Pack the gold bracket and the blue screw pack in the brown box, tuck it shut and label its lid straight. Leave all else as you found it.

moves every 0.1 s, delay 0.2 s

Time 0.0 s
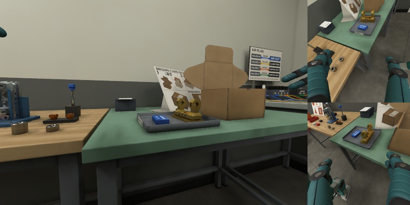C504 R574490306429553547560512579126t500425646i512574647m488574647e616485208 L445480285545561565566527430126t500575645i512426647m488426647e372490210 E465504

hold
R500498500e501503503 L500498500
R500493500e502509505 L500493500e500493499
R500487500e503509508 L500486500e501486498
R500482500e504504509 L500481500e501480497
R501478500500500500500e506499510 L500477500501500501500e501476497
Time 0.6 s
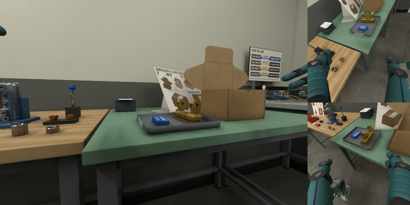C504 R574490305429552547561512579126t500425646i512574647m488574647e616489209 L446479285545561566566527430126t500575645i512426647m488426647e372490210 E465504

R500474500501500501500e506495510 L500473499e501474499
R500476500e506493509 L501475499e502476499
R500479500e505492508 L501478500e502478497
R500480500e505492507 L500480500e503478495
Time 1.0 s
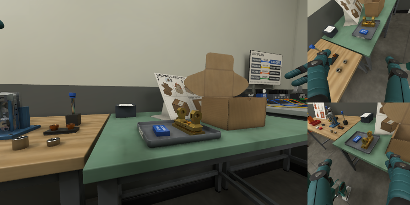C504 R574488305429552547561512579126t500425646i512574647m488574647e619496213 L446477284544560566566528430126t500575645i512426647m488426647e373487208 E465504

R500479500e505491508 L500478499e503477494
R500478499e506490508 L500477499e503476494
R501480499500500500500e505490507 L500479500e504477493
R500479500e506490508 L501479500501500500500e504477492
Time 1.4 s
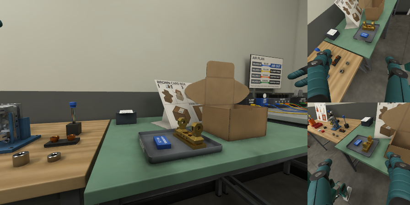C504 R575489303428551547560512579126t500425646i512574647m488574647e622504215 L447478282545560566566528430126t500575645i512426647m488426647e375489205 E465504

R500479500e506491509 L501479500e505477492
R500479500e506491510 L500479499e506476491
R500480500500500500500e507492510 L500479499e507476490
R500480500e508492512 L499480500e508476489
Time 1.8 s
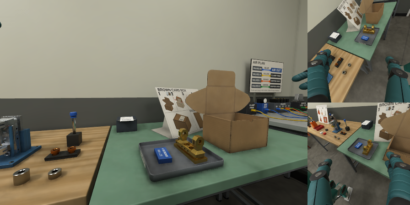C504 R576491302428551547560512579126t500425646i512574647m488574647e626511218 L448479281545560567566529430126t500575645i512426647m488426647e378490201 E465504

R500482500e508493514 L499484501499500500500e509478488
R500487501e507496514 L499490501e510482486
R499493502499500499500e505499514 L499497501499500499500e508489489
R499499501498500499500e502502511 L499504502e504498495
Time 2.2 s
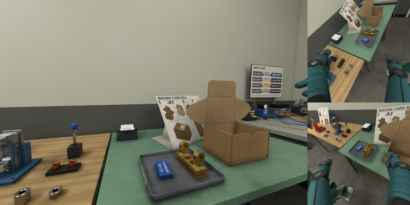C504 R577495301428551547560512579126t500425646i512574647m488574647e630520222 L449484280545560566566528430126t500575645i512426647m488426647e382492195 E465504

Le500502501
R500499500 L499498500500500500500
hold
hold
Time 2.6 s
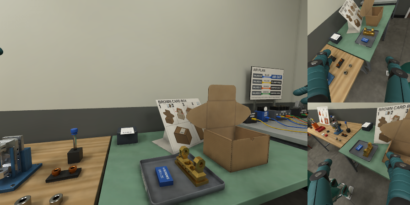C504 R577499301429553546560513579126t500425646i512574647m488574647e631524227 L449489281546560565566526430126t500575645i512426647m488426647e384494192 E465504

hold
B500498498
B500494496
B500490493
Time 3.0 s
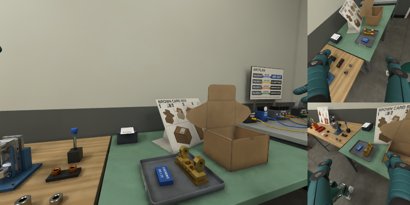C504 R577498301429553546560513579126t500425646i512574647m488574647e631524227 L448488281546560565566526430126t500575645i512426647m488426647e384493192 E465504

B501487491
B501484488
B501480486
L501499500 B500478484
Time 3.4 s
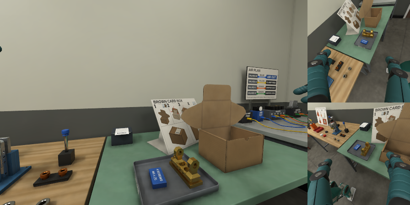C504 R577498301429552546560513579126t500425646i512574647m488574647e631524227 L448488281546560565566526430126t500575645i512426647m488426647e383493191 E465504

B500475481
B500472479
B501470478
B501468477
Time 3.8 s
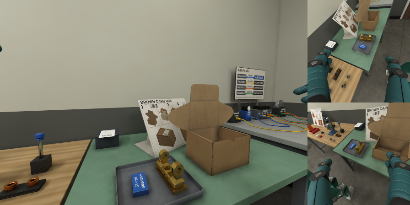C504 R577498301429552546560513579126t500425646i512574647m488574647e630524227 L448488281546560565566526430126t500575645i512426647m488426647e383493190 E465504

B501466475
B500464474
B500463473
B501463473
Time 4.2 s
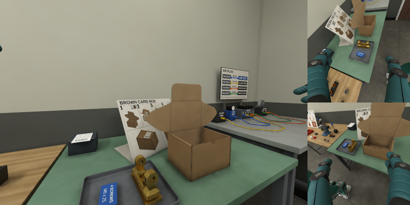C504 R577498301429552546560513579126t500425646i512574647m488574647e630524227 L448488281546560565566526430126t500575645i512426647m488426647e383493190 E465504

B501463472
B501462472
B500461472
B500462473
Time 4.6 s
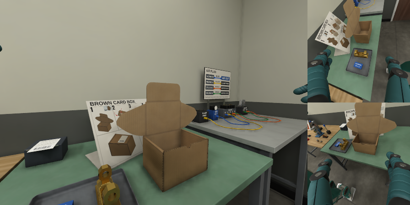C504 R577498301429552546560513579126t500425646i512574647m488574647e631524227 L448488281546561565566526430126t500575645i512426647m488426647e384493192 E465504

B500464473
B501465474
B501466475
B501467476
